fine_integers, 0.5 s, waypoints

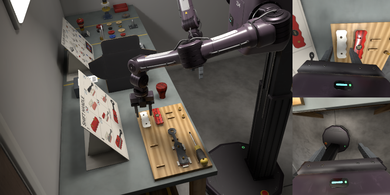R 254 -209 933, 0 18 -98, 17 -97 -17, 110. L 577 65 918, 1 0 -100, -100 -2 -1, 54. Base. Camera 553 1126 1851, 0 -79 -62, -99 8 -10
25355,-20927,93297,-29537,-2552,-202,11000,57678,6504,91841,-22377,22039,-113,5396,0,0,0

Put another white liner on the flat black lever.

25355,-20912,93306,-29541,-2552,-203,11000,57532,6699,88790,-22377,22033,-113,5396,2,5,-2
